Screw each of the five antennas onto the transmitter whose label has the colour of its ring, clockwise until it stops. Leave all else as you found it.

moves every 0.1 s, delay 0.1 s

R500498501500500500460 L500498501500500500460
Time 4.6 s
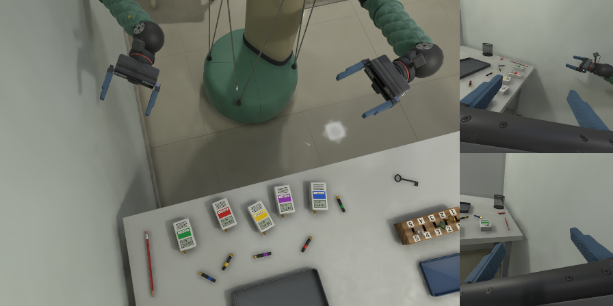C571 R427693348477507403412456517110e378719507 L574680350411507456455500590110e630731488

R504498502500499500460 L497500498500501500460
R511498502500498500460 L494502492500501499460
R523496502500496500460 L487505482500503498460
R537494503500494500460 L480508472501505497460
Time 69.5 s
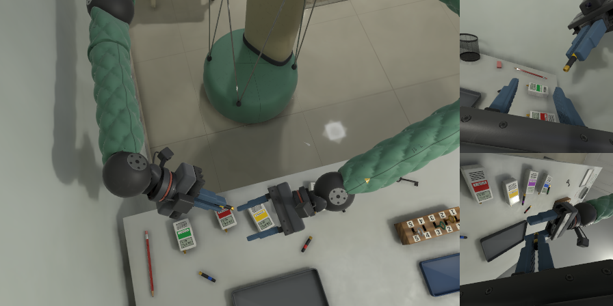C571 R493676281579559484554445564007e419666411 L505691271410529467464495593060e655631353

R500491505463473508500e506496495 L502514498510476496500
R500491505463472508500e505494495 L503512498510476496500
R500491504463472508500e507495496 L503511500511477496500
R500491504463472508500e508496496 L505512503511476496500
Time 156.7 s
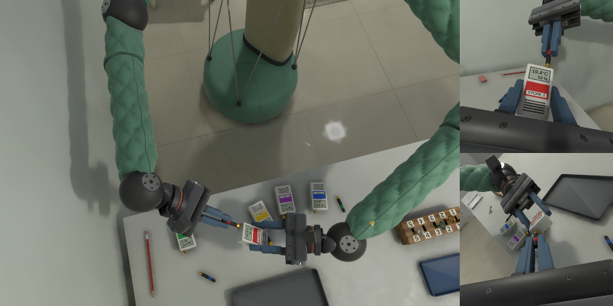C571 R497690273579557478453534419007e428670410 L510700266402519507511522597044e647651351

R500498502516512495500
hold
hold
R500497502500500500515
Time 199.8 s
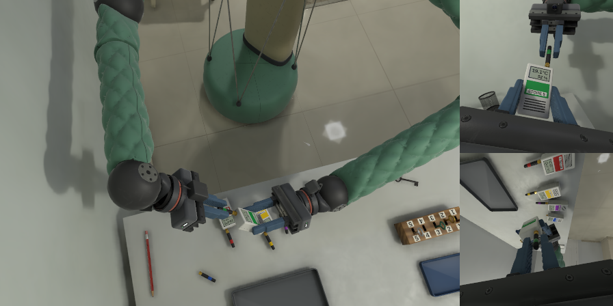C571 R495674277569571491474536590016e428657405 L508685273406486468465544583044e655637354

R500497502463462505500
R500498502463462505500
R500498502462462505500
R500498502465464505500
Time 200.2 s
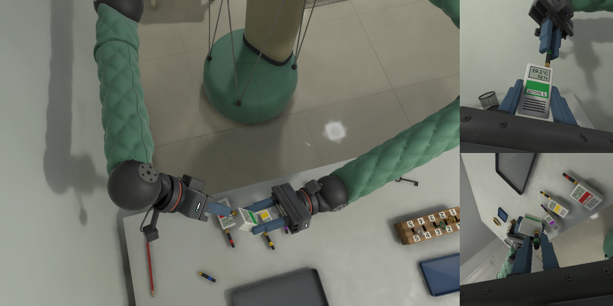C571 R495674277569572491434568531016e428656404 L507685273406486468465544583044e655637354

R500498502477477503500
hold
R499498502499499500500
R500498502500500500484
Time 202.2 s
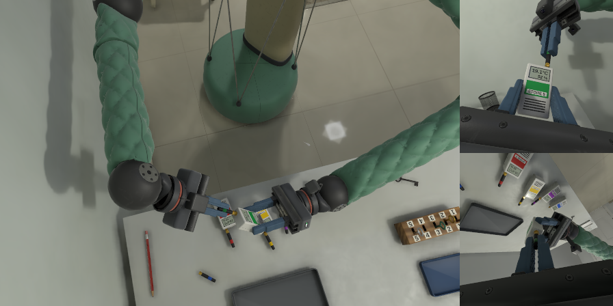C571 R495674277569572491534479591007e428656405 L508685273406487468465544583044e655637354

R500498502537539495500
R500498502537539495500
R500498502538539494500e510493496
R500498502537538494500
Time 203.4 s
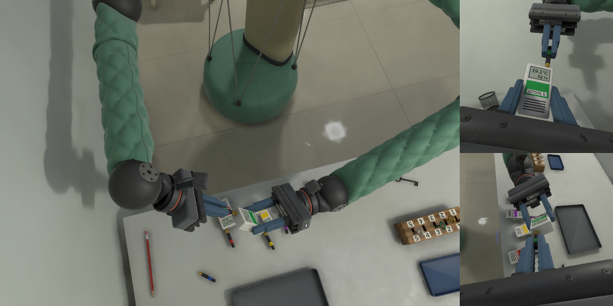C571 R495674277569572491515473405007e428656405 L507685273406486468465544583044e655637354

R500498502537538495500
R500497502537538495500
R500497503537539495500
R500498503535537495500
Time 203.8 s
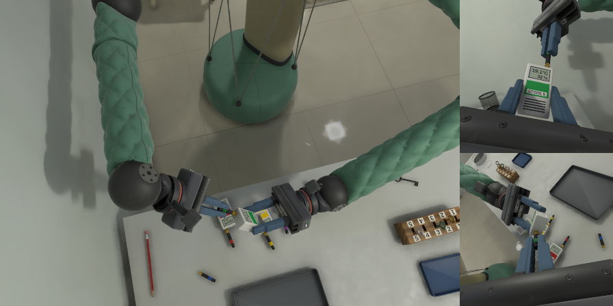C571 R495674277569572491459529413007e428655404 L507685273406486467465544583044e655637354

R500498502521522496500
hold
R500497502501501500500
hold
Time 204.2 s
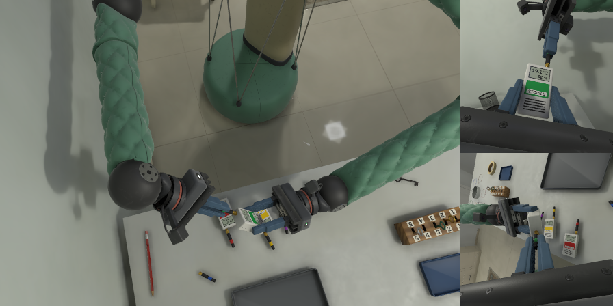C571 R495674277569572491440550437007e428656405 L508685273406487468465544583044e655637354

hold
R500498502500500500510
R500498502500500500509
hold
hold
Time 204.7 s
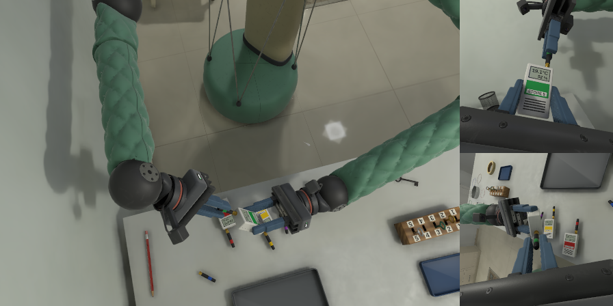C571 R495674277569572491440550438016e428656405 L508685273406486468465544583044e655637354

R500498502497497500500
R500498502484484502500e509492495
R500498502470469504500
R499497502463461505500
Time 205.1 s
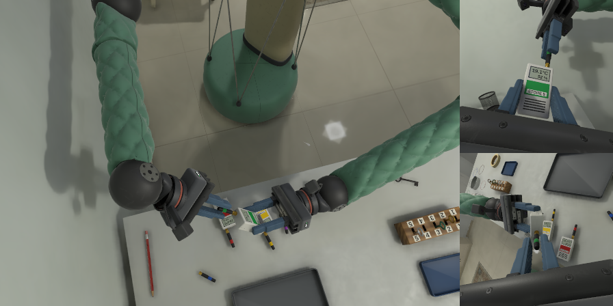C571 R495674277569572491451537421016e427656405 L507685272406486468465544583044e655637354

R500498502462461505500
R500498502461461505500
R500498502461460505500
R500498502462460505500e511492494
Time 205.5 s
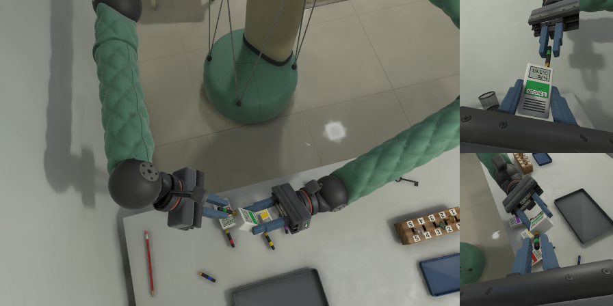C571 R495674277569572490505482402016e428656405 L508685273406486468465544583044e655637354

R500498502462460505500
R499498502461460506500
R500498502462461505500
R500498502461460505500
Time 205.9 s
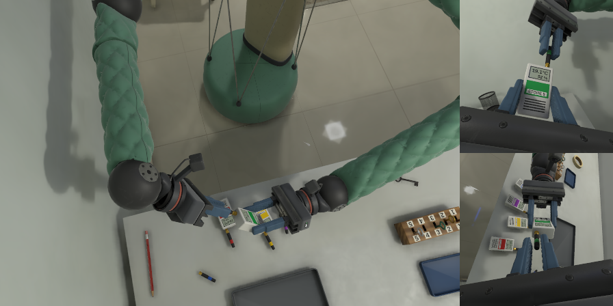C571 R495674277569572491557438446016e428656405 L507685273406486468465544583044e655637354

R500498502461460505500e510492494
R501498502462460506500
R500497501462461506500
R500497502462461505500
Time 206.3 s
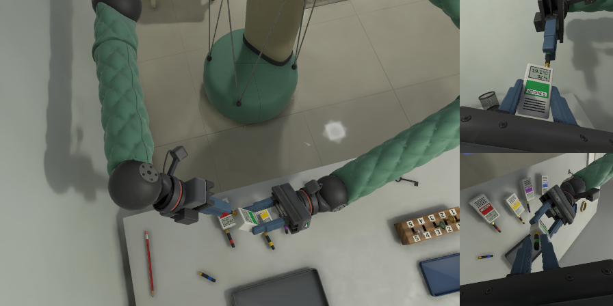C571 R495674277569572491571435526016e428656405 L507685273406486468465544583044e655637354

R500498502462460505500
R500498502461460505500
R500498502461460505500e510494495
R500498502461460505500
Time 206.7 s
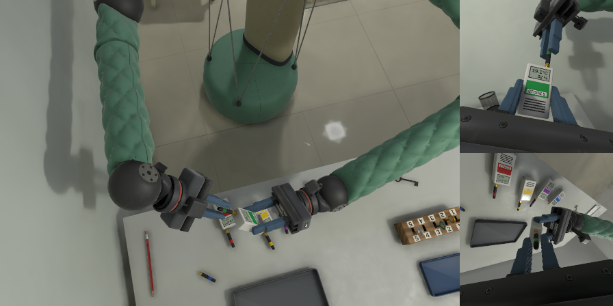C571 R495674277569571491539473588016e429656405 L507685273406486468465544583044e655637354

R500498502461460505500
R500498502462461505500
R500498502461460506500e511493495
R500498502461461505500
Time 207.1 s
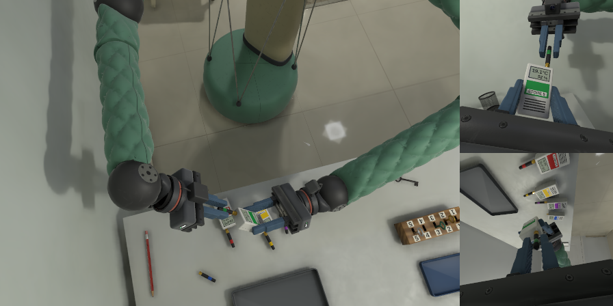C571 R495674277569572491480530593016e429657405 L507685273406486468465544583044e655637354

R500497502462461505500
R500498502462461505500
R501498502464463505500e510493495
R500499502477476503500
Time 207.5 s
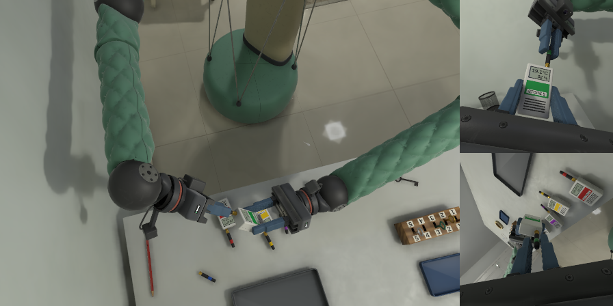C571 R495674277569572491436567538016e429657405 L507685273406486468465544583044e655637354

R499497502492492501500
hold
R500498502500500500484
hold
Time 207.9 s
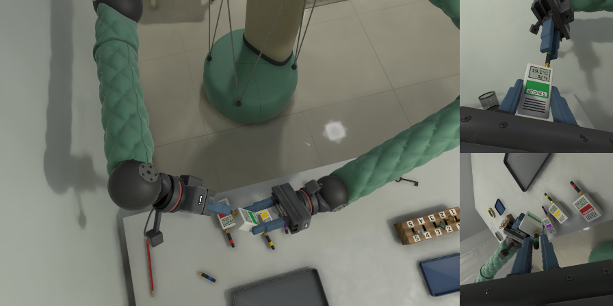C571 R495674277569572491431569519016e428656405 L507685273406486468465544583044e655637354

hold
hold
hold
hold
R500497502502503499500
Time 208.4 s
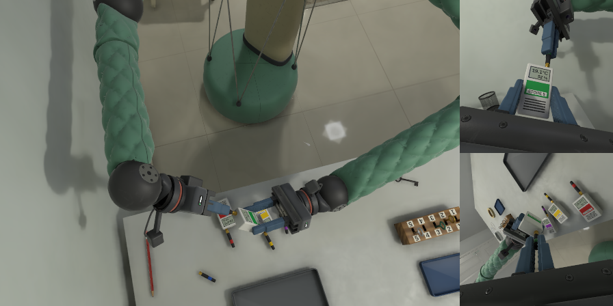C571 R495674277569572491431569519007e428656404 L507685273406486468465544583044e655637354

R500498502515517498500
R500498502530532496500
R500498502537538495500
R500498502538539495500e510492496
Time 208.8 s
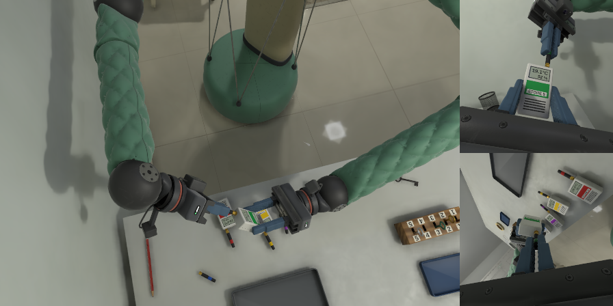C571 R495674277569572491446560560007e428657405 L507685273406486468465544583044e655637354

R500498502537539495500
R500497502538540495500
R500498502538539495500
R500498502539540494500
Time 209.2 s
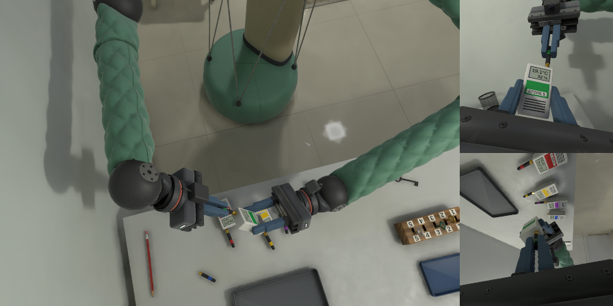C571 R495674277569572491506507600007e428656405 L507685273406486468465544583044e655637354

R500498502539540494500e510493495
R500498502539540495500
R500497502538539495500
R500497502538539495500
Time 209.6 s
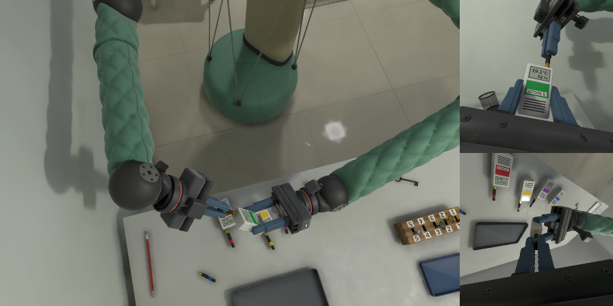C571 R495674277569572491553458574007e428656405 L508685273406486467465544583044e655637354

R500498502538539495500e510492496
R500498503537539495500
R500498503539540494500
R500498502539540494500
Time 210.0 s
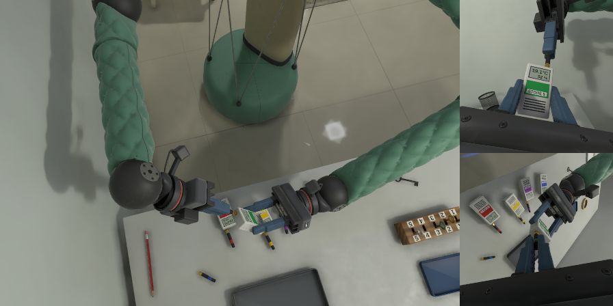C571 R495674277569572490572431502007e428656405 L508685273406486468465544583044e655637354

R500498502539540494500
R500498502538539495500e511492494
R500498502538539494500
R500497502538539494500 L500497502499500500500
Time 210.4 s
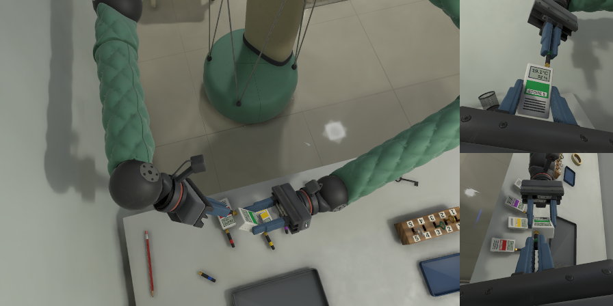C571 R495674277569572491544448427007e428656405 L508685273406486468465544583044e655637354

R500497502538539495500
R500497502538540495500e510492495 L500498502
R500498502538539494500
R500498502537539494500
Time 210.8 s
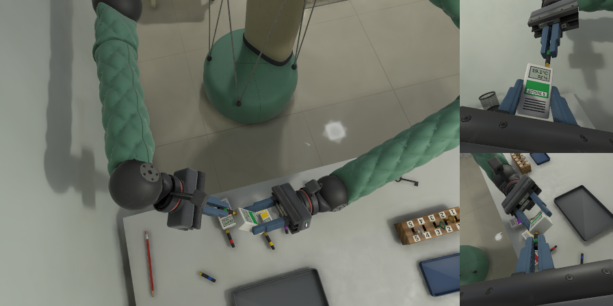C571 R495674277569572491487500401007e428656405 L508685273406486468465545582044e655637354

R500498502538539495500
R500497502535536495500e509492495
R500497502522523497500
R499497502508509499500
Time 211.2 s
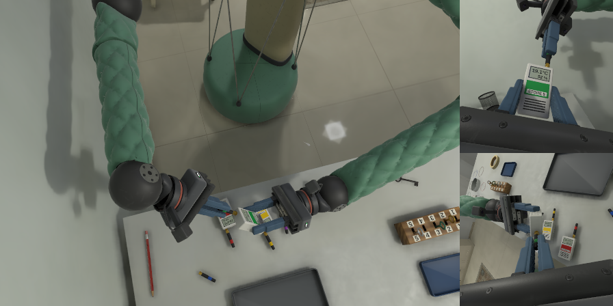C571 R495674277569572491442548434007e428655405 L508685273406486468465544583044e655637354

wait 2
R500498502
hold
R500498502500500500515
hold
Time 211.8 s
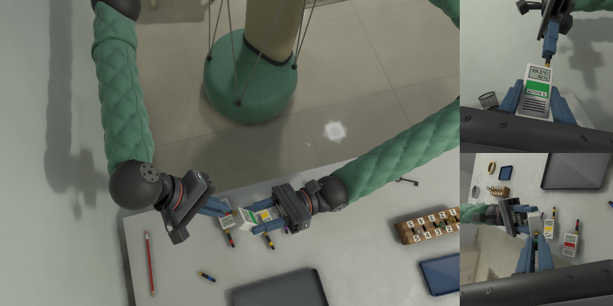C571 R495674277569572491440550437007e427655405 L508685273406486468465545582044e655637354

hold
hold
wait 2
R499497503 L501498501
R497495503 L502499501
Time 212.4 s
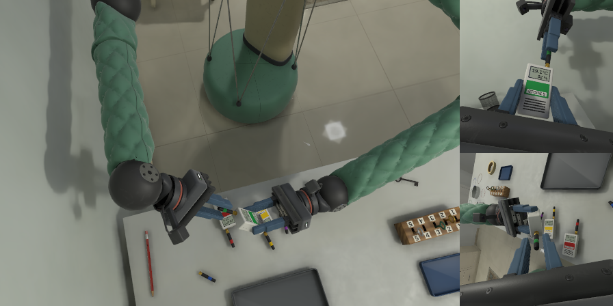C571 R495674277569572491440550437022e427655405 L508685273406486468465545582044e655637354

R493490503 L503501501
R490484503 L505503501500500501500
R490478504498498500500 L504502500501498504500
R492470505495495500500 L501499498502496508500
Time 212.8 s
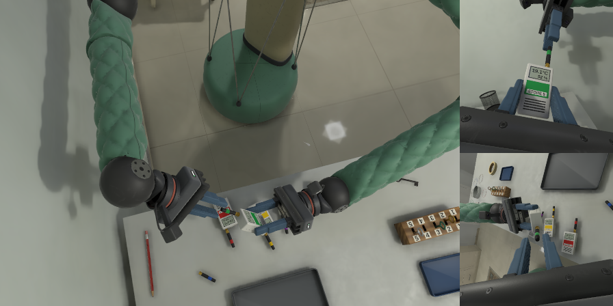C571 R492669278569572491440549437022e425654405 L509687272407485467464544582044e655637354

R497463505492492501500 L495493496502495512500
R502457505490489502500 L489488494503492516500
R506457505489488502500 L486486492504489520500
R506461505490489501500e510474492 L486485490505487521500
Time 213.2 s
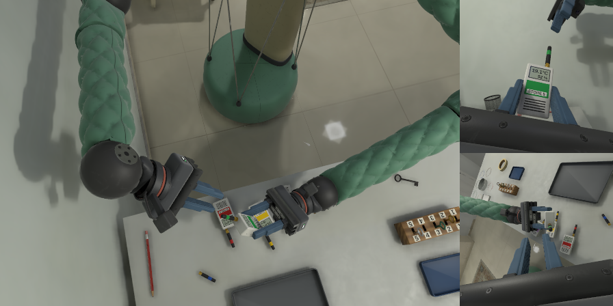C571 R491654279569572491449540424022e423648404 L506684269415469458449532580044e652644353

R504470504492492501500 L487487489506486520500
R502479503494495500500 L488490489507485519500
R502488503497497500500 L489494489509484517500e472548498
L490498489510483515500e470546499
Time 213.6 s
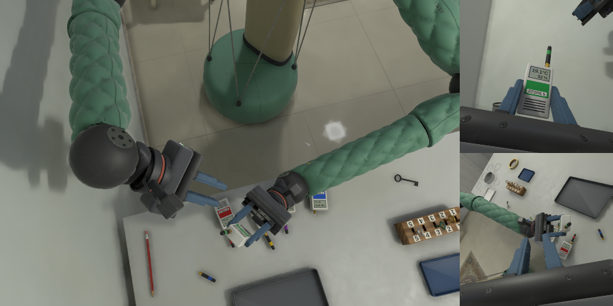C571 R493643280569572491457531415022e423641403 L501680264437453438428507569044e644663352

L490501490512482514500e467547500
L490505491513482513500
L490509492515482510500
L489513493517482508500
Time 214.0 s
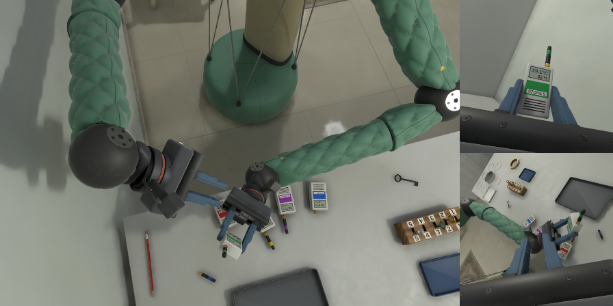C571 R493643280569572491457530415022e424640403 L497683259466456417413480546044e632681352

L488516494518483506500
L486520496520484504500
L485521499521485502500
L483523502523486500500
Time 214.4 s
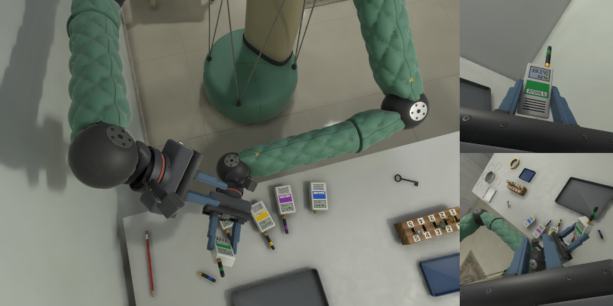C571 R493643280569572491457530415022e424640403 L492691256491480402408465516044e617696353

L480525504524487498500e454521496
L479524506525489497500
L478525510527491495500
L478525512527493494500
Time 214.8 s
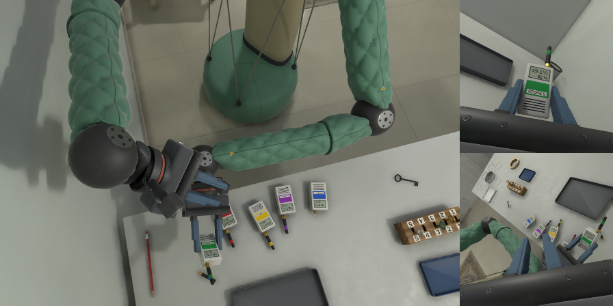C571 R493643280569572491457531415022e424640403 L483703257509517402406467486044e599705352

L476524515528494493500
L474522518529496493500
L476521518527498493500
L479522516523500494500
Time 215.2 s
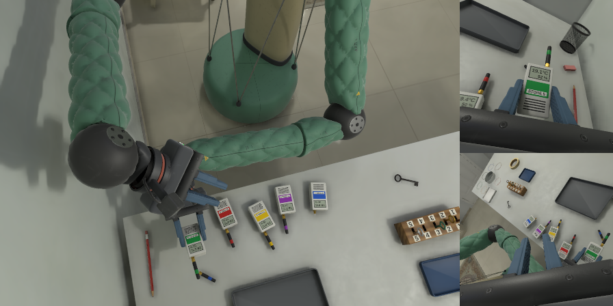C571 R493643280569572491457531415022e424640402 L471715264520557421406490468044e576710350

L485523513517500496500
L492523509510500498500
L496519504505500499500
L499515502
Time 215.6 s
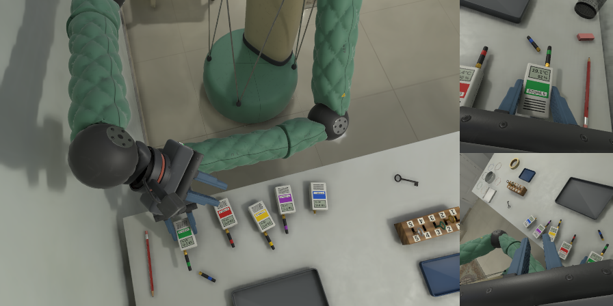C571 R493643280569572491457530415022e424640402 L467725268523569432405499468044e570712351

L500509501
L500504501
L500501501
hold
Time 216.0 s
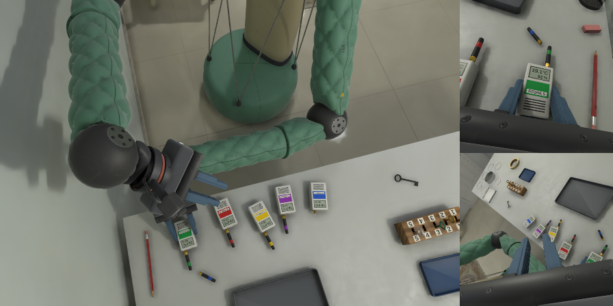C571 R493643280569572491457530415022e424640403 L467729268523570432405500468044e569713352

L500498502
hold
hold
L500498501500500500516
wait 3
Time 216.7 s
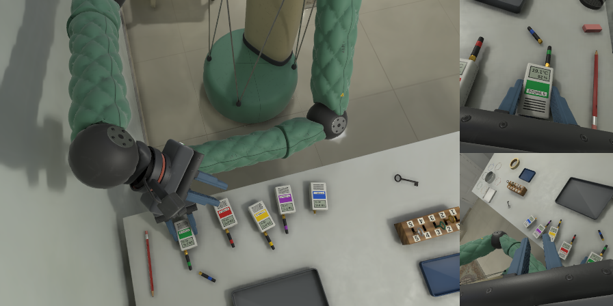C571 R493643280569572491457530415022e424640402 L467729268523570433405500468044e569713352

hold
hold
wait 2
R501498503495496500500 L500491501
R503499503490490501500 L500484500
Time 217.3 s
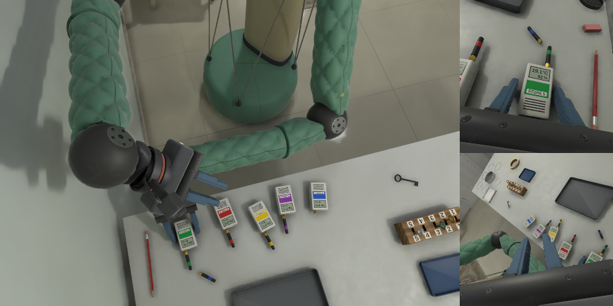C571 R493643280569572491458530414022e424640402 L467729268523570433405500468060e569713352

R505501504482482501500 L501477497500498500500
R508502505475475501500 L503474493501494501462
R510504506468469502500 L506475487501489502500
R512505506462464503500 L508480480502484503500
